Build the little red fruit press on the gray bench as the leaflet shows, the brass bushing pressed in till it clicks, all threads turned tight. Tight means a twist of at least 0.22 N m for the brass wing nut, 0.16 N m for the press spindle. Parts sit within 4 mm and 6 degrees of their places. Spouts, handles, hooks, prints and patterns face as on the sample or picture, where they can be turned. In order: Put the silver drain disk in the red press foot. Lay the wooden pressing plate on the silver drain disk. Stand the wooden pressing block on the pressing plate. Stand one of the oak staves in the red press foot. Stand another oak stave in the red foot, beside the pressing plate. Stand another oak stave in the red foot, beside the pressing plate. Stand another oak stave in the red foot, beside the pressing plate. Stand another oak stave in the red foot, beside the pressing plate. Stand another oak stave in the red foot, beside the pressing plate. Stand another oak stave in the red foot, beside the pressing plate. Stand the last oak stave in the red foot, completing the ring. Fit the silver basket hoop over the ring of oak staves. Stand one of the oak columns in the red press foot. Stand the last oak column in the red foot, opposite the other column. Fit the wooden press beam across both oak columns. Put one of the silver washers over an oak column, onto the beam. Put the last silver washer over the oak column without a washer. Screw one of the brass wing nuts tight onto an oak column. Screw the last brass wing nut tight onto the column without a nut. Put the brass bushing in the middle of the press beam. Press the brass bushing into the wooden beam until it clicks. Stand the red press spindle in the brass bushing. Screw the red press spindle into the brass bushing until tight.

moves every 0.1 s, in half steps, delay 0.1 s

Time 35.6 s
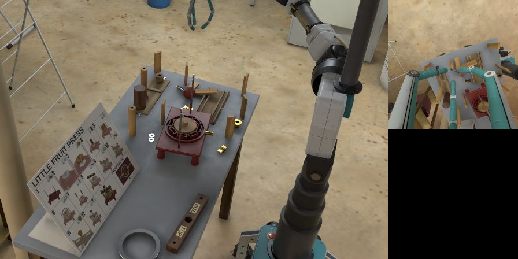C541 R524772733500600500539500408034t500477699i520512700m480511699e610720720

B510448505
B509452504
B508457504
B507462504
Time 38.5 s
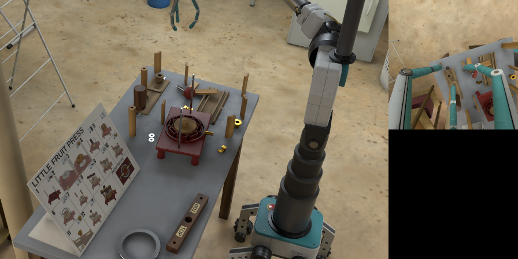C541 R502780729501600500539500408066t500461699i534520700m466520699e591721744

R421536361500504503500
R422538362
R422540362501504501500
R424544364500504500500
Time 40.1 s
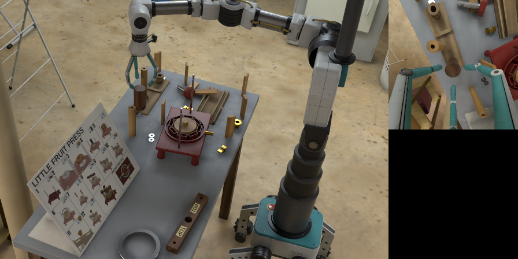C541 R468810674500600500534500406066t500461699i534520700m466520699e555736697

hold
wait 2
R501508499
R501520501
R503538503
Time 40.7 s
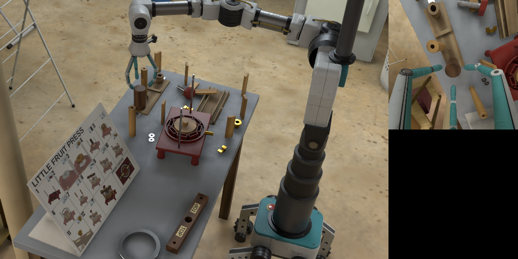C541 R468811674500600500534500406066t500461699i534520700m466520699e555737697

R503546503t500503500i497498500m502499500
R503546500t500505500i496497500m504497500
R501536499t500505500i496497500
R503522497t500505500i495497500m504497500
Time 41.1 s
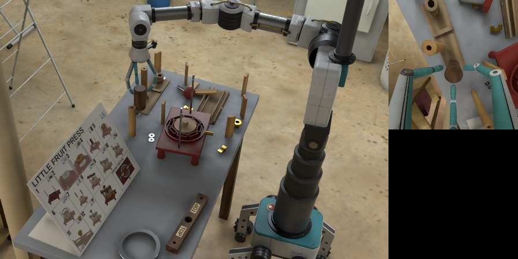C541 R468819675500600500534500406058t500465699i531517700m469518700e555741697

Rt500505500i495497500m504498500
R503500497t500505500i495497500m505498500
Rt500505500i495497500m505498500
Rt500505500i499500500m504498500
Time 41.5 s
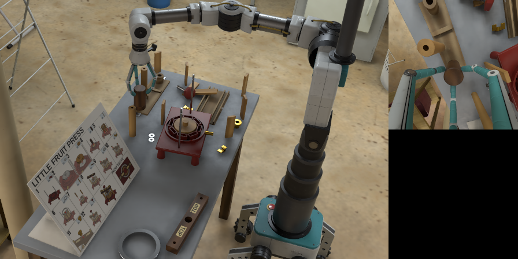C541 R468820675500600500534500406047t500472700i527516700m474515700e555742697

Rt500501500i497499499m502499500
Rt500505498i490495497m508495498
Rt500510497i484490495m514492496
Rt500512497i482489495m517490495
Rt500512497
Ri483490495m516491495
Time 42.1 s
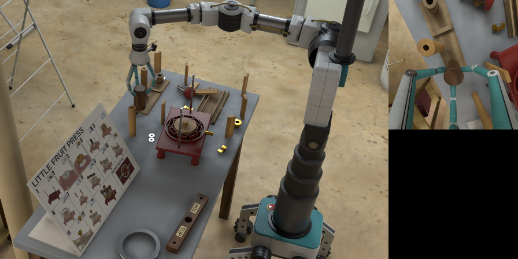C541 R468820675500600500534500406044t500472699i525515699m475514699e555742697

hold
R503490497
R503476497
R504450496
R509420492
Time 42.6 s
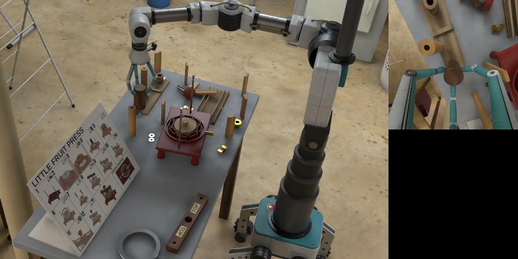C541 R468818675500600500534500406044t500473699i525515699m475514699e555740698

R521394481
R537380466500502500500
R558380444
R580390421500502500500
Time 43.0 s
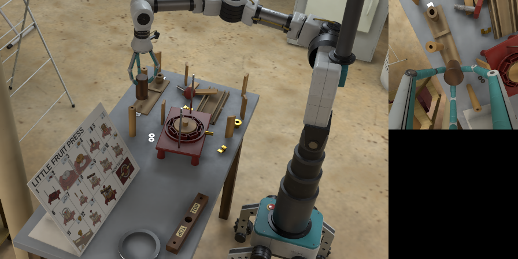C541 R473800670500600500534500406044t500473699i525515699m475514699e557730701

R599408404
R612430391e523448528
R619454385499502499500m516492495
R622474382
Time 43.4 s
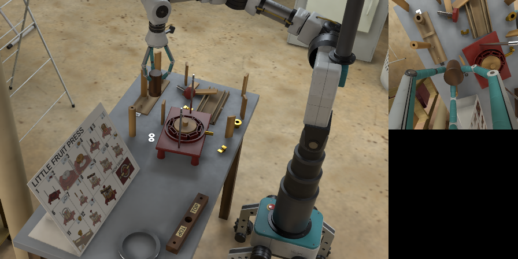C541 R489787653499600500533501406044t500473699i526515699m475514699e561721707

R621492381
R617506385
R603520397
R583530419
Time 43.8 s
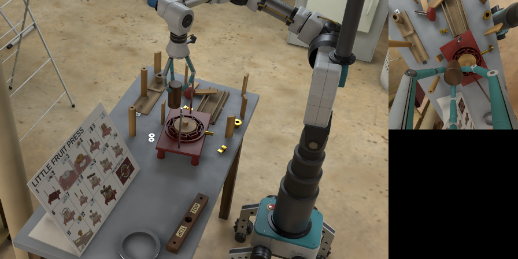C541 R508787634499600500532500405044t500473699i526514699m475515699e562718706

R558536444
R531536469500502500500
R516530485
R506518495
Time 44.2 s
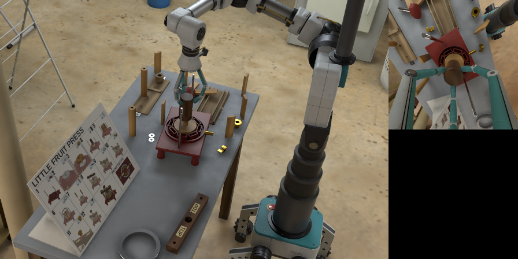C541 R515793628499600500531500405044t500473699i526514699m475515699e560720704

R503508497499500499500
hold
hold
hold
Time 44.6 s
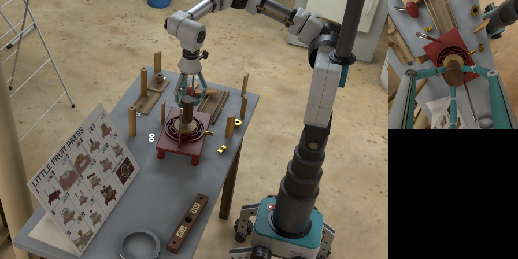C541 R516795627500600499531499405044t500473699i526514699m475515699e560721705

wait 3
R500500497501500499500
R500504497503500497500
R502510496
R502512496
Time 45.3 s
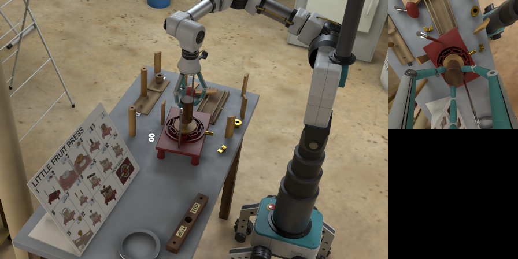C541 R515796628501600500531500405044t500473699i526514699m475515699e560721704

R503512497
R501512499
R501512499
R501514499
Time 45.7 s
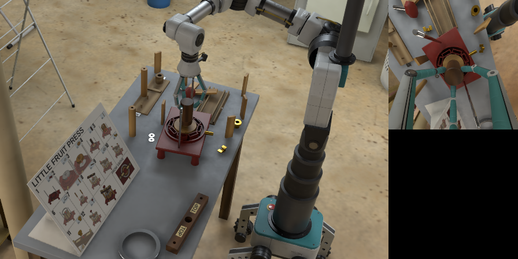C541 R515798627501600500531500405044t500473699i526514699m475515699e559722704

R501512499t500511498i484492496m516493496
R503512497t500505499i492496498m508496498
Rt500499500i500499500m499500500
R502504496i501500500m499500500
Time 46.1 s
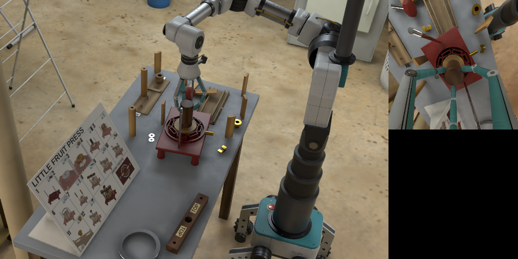C541 R516800628501600501531500405046t500472699i527515700m474515699e559724704

Rt500498500i501501500m499501500
Rt500498500i501501500m499501500
Rt500497500i502502500m497502500
Rt500494500i505503500m495503500
Rt500494500
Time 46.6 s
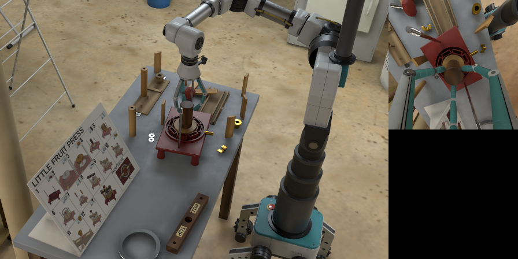C541 R515801627501600501531500405052t500468699i529516700m472517699e559724704

R501498499i503502500m497501500
hold
R501494499
R501480499
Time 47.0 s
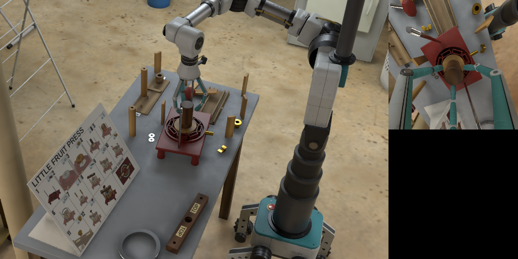C541 R515801628501600501531500405061t500463699i532519700m468518699e559724704

R501464499t500502500i497498500m502499500
R499452501500494500500t500508500i492496500m507496500
R493448507501486501500t500511500i489494500m510494500
R478456526500470503500t500511500i489494500m510494500
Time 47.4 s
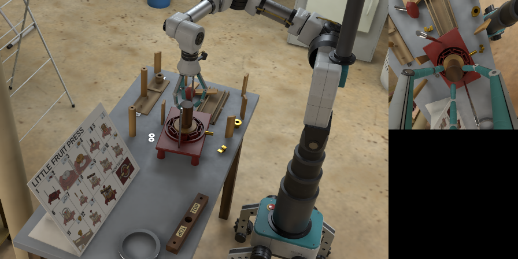C541 R515794628501600501534500406046t500471699i526515700m474515699e560721704

R458468546501454504500t500501500i497498499m502499500
R439488572501428504500t500505499i492495498m507496498
R425510590503408506500t500504500i497498500m503498500
R422534593504396507500t500503501
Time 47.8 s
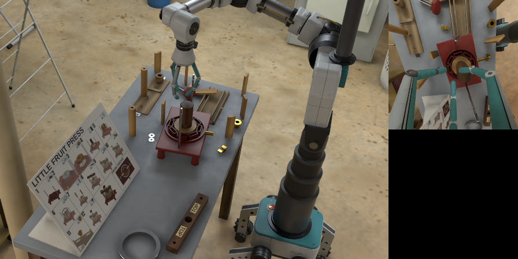C541 R506791639499600501565501424029t500478699i517510698m482510698e562722708

R428556588505396509500t500498501m499501501
R445572567507410507500t500504499i493496498m506496498
R463578545505428506500t500502500i501500500m501500500
R479568522504452504500t500505499i496498499m505497499
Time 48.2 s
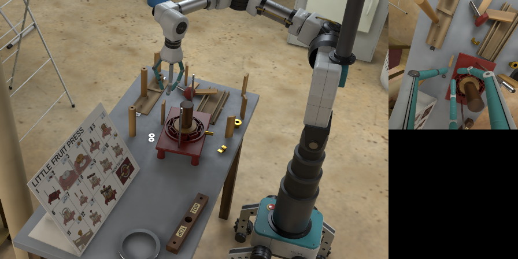C541 R495802651494600501594506467022t500480699i514508698m485508698e563729713

R491552508503472503500t500499500i504502501m497502501
R499530501
R501516499t500498501i503502501m497502501
hold
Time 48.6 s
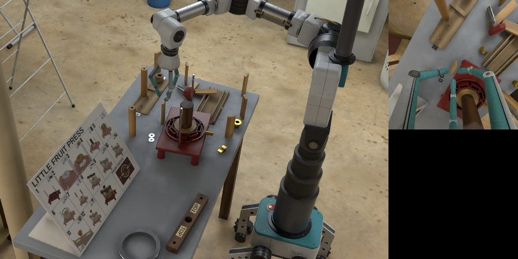C541 R494809653493600501598507479027t500479699i517510699m483510699e563733714

hold
hold
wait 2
R503514497500496500500
R504532499500494500500t500503500i497498500m502499500
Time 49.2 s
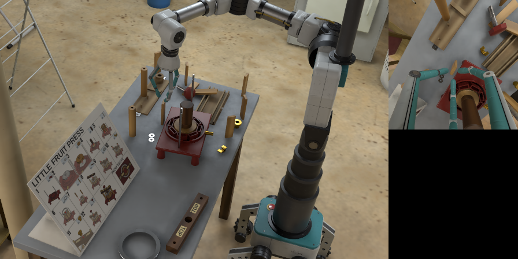C541 R494810653493600501598507479028t500479700i517510700m482510699e562733714

R504546499500494500500t500505500i495497500m504498500
R504544499t500505500m504498500
R504530499t500505500i495497500m504498500
R503516497t500505500i495497500m504497500
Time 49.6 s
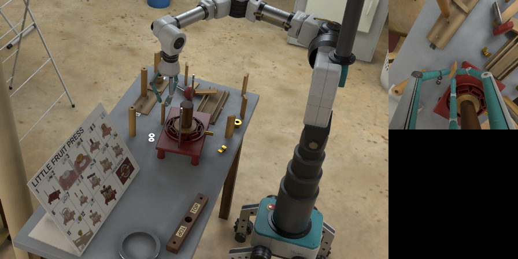C541 R494817653493600501598507482017t500485700i512507700m486508699e562737715

Rt500505500m504497500
Rt500500499i500500499m504497500
Ri501500500m504497500
Rm505497500
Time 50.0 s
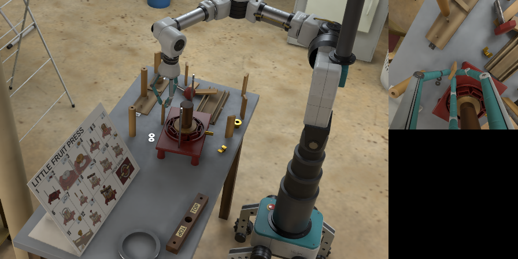C541 R495818653493600501598507482013t500485699i510507699m490506700e562737715

Rm505497500
Rt500499500m505496499
Rt500501500i498499499m502498499
Rt500505498i493496497m505495497
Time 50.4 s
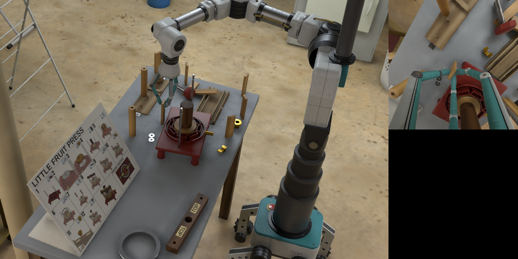C541 R495818653493600501598507482011t500484699i510506700m494505700e562737715

Rt500511496i488493495m509493495
Rt500512496i488492495m512491494
R501490499i492493497
R502476496500504500500t500510497i491493496m512491494e500482497
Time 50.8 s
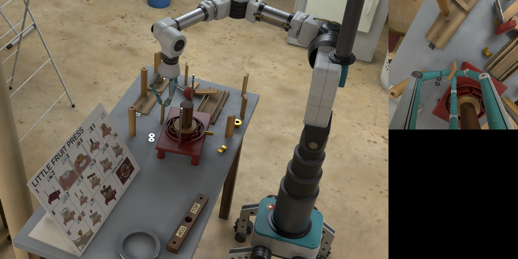C541 R495818653493600501598507482005t500486698i505504698m496504699e562737715

R499452490500516500500e496474490
R492428477500534500500e491462476
R484408453499558499500e478458447
R476398424500584497500e471446415
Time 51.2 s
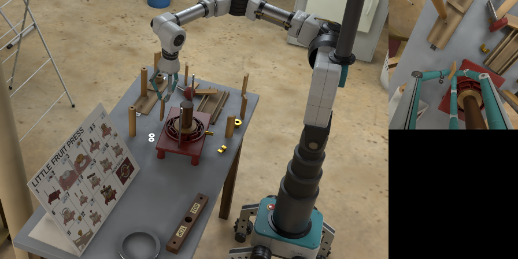C541 R493808650494600502594507466005t500486698i505504698m496504699e561731712

R480400396500604497500
R492414377500614497500
R515430372500618500500
R541450376500616500500
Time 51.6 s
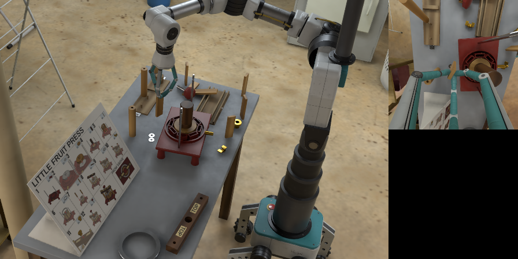C541 R491794632497600504557505418005t500486698i505504698m496504699e556723693

R568468388501610501500
R592486405501602501500
R599502428501588501500
R590516453501568501500
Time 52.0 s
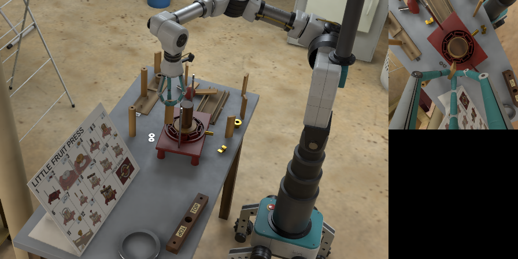C541 R504790616500600506502506400005t500486698i505504698m496504699e555718685

R566526472501546499500
R537530487501526499500
R516526494501514499500
R506518497
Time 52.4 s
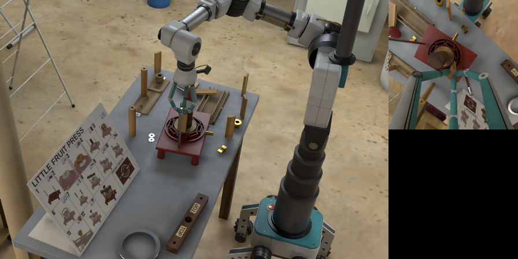C541 R512795613501600507481507402005t500486698i505504698m496504699e555719685

Ri490493496m510491495
hold
hold
hold
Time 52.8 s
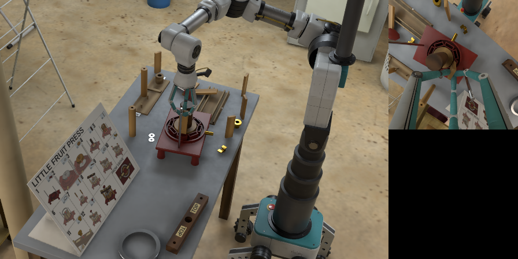C541 R512796613501600507480507402005t500486698i505504698m496504699e555720685

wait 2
R503500497497500500500
R501500499493498498500
R501504499
R500508500
R500512497499500499500
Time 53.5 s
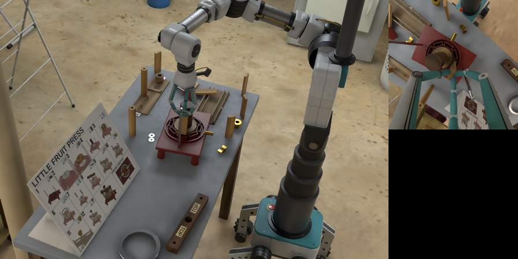C541 R512797613502600504481505402005t500486698i505504698m496504699e555721687

R502512496
R502512496
R503514497
R503514497
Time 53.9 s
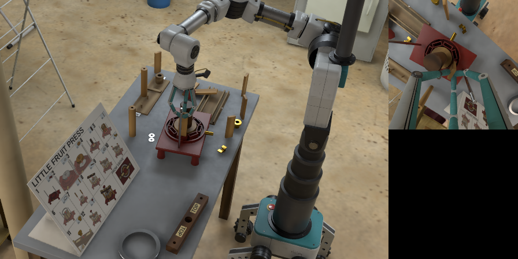C541 R512799612503600504480504402005t500486698i505504698m496504699e554722687

R501514499
R500512497
R500512497
R502512496t500506499i495496498m506495498
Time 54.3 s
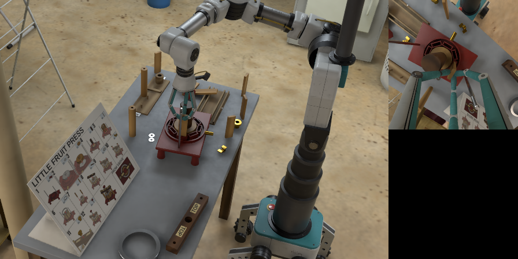C541 R512801613503600504480504402005t500486698i505504698m496504699e554724687

R503508497t500501500i499500500m501500500
R503506497t500499500i501500500m499500500
Rt500499500i501501500m499501500
Rt500498499i502501499m498501499
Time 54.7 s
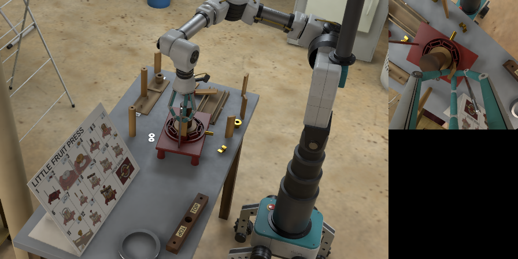C541 R512803612503600504480504402008t500484699i506505698m495505699e554724687

Ri502501500
hold
Rt500499501i504502501m496502501
Rt500500501i505502501m493502501
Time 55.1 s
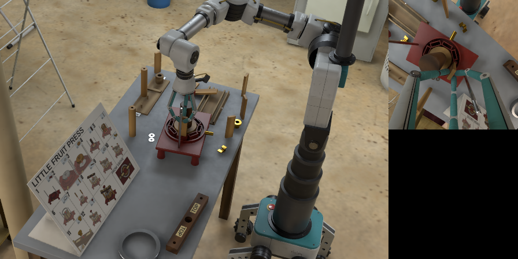C541 R512803612503600504480504402013t500482698i509507698m493506699e554725687

R501496499t500501501i505501501
R501494499
R501480499t500501500i502500500
R503462497t500498500i503502500m497501500
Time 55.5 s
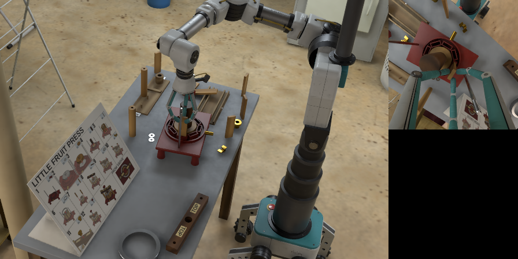C541 R512803613503600504480504402019t500483699i513508699m486508700e554724687

R506442497500498500500t500496500i504503500m496502500
R513428502500494500500
R533430513501488501500
R558438525501484501500
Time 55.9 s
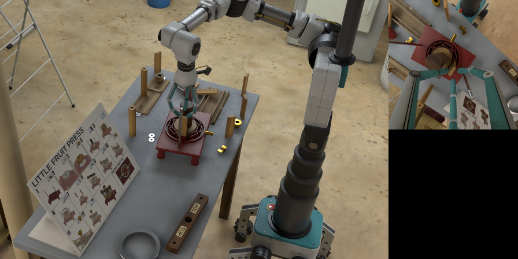C541 R514792613502600504483504401028t500479699i517510699m483510700e556719688

R595458541501476501500
R622480556501468501500
R642506565501460501500
R647526568503456500500
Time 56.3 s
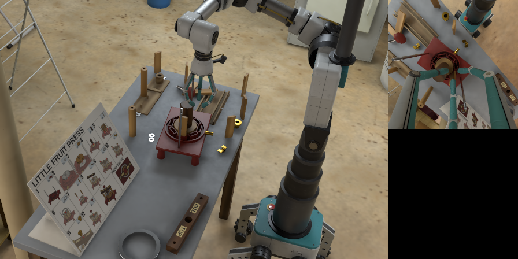C541 R532788621500600505500505400028t500479699i517510699m483510700e561715702

R646548567504456499500
R638566561504458499500
R614580550504464499500
R586586535501472499500
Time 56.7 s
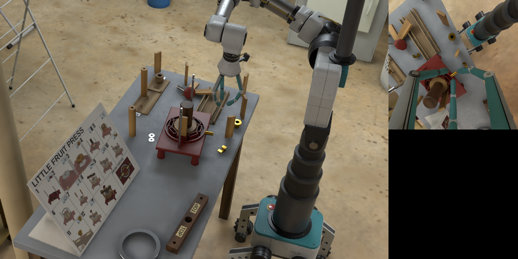C541 R554798632497600506524506403028t500479699i517510699m483510700e566718715

R552576521501482499500
R527558508501490499500
R510536502
hold
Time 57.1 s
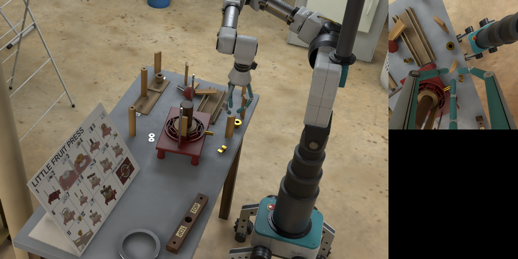C541 R561809635497600506532507405028t500479699i517510699m483510700e566724718

R502506496
hold
hold
hold
hold
